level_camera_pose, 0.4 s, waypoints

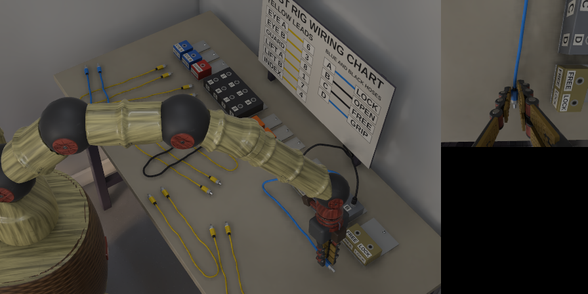R 286 1441 794, 8 99 -8, 81 -2 59, 13. Base. Camera 1502, 1 78 63, 100 -1 0
R572860449508599492581498559013 B500500500

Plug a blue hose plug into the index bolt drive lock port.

R573846447501597526596492528000
